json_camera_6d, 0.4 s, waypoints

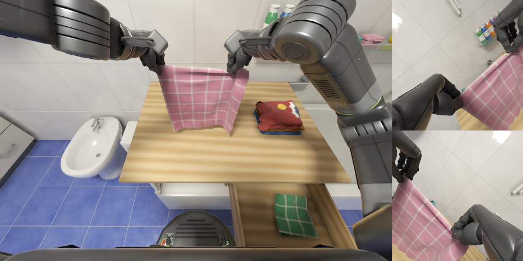R 104 -179 416, -9 30 95, -25 -93 27, 0, tips 14 42 124, 22 49 125, 4 48 127, -13 47 121, -28 49 109. L -105 -177 415, 8 31 95, -24 93 -28, 0, tips 14 -40 125, 21 -52 126, 4 -51 126, -12 -47 121, -28 -49 110. Base. Head 0 50. Camera 1366, 0 -61 -80
{"right": {"position": [0.104, -0.179, 0.416], "rotation": [-0.965, 0.209, -0.161, -0.247, -0.929, 0.275], "gripper": 0.000, "thumb": [0.014, 0.042, 0.124], "index": [0.022, 0.049, 0.125], "middle": [0.004, 0.048, 0.127], "ring": [-0.013, 0.047, 0.121], "little": [-0.028, 0.049, 0.109]}, "left": {"position": [-0.105, -0.177, 0.415], "rotation": [0.967, 0.204, -0.153, -0.241, 0.929, -0.281], "gripper": 0.000, "thumb": [0.014, -0.040, 0.125], "index": [0.021, -0.052, 0.126], "middle": [0.004, -0.051, 0.126], "ring": [-0.012, -0.047, 0.121], "little": [-0.028, -0.049, 0.110]}, "base": [0.000, 0.000, 0.000], "head": [-0.001, 0.871]}

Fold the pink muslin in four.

{"right": {"position": [0.105, -0.175, 0.418], "rotation": [-0.965, 0.209, -0.160, -0.247, -0.929, 0.275], "gripper": 0.000, "thumb": [0.016, 0.055, 0.120], "index": [0.020, 0.042, 0.122], "middle": [0.005, 0.044, 0.124], "ring": [-0.013, 0.048, 0.121], "little": [-0.028, 0.049, 0.109]}, "left": {"position": [-0.105, -0.175, 0.417], "rotation": [0.967, 0.204, -0.153, -0.241, 0.929, -0.281], "gripper": 0.000, "thumb": [0.016, -0.054, 0.120], "index": [0.020, -0.042, 0.122], "middle": [0.004, -0.046, 0.123], "ring": [-0.012, -0.047, 0.121], "little": [-0.028, -0.049, 0.110]}, "base": [0.000, 0.000, 0.000], "head": [-0.001, 0.871]}
